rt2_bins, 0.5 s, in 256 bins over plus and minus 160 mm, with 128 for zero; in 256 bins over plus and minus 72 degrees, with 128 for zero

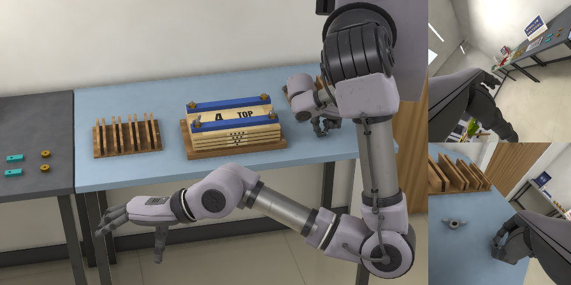R 105 -504 16, 0 1 -100, -75 -66 0, 5, tips 15 33 125, 22 61 126, 5 44 74, -11 40 66, -27 37 59. L 432 342 310, 41 23 -89, -91 21 -36, 96, tips 15 12 123, 26 -105 124, 5 -106 125, -16 -106 122, -40 -102 103. Base. Camera 62 1276 1264, 17 -79 -59, -98 -19 -3

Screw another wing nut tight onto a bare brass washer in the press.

0 128 128 135 128 128 128 255 129 132 126 127 125 126 128 128 126 128 128 126 128 128 126 128 128 128 128 128 128 0 128 128 128 128 128 128 128 128 128 128 128 128 128 128 128 128 128 128
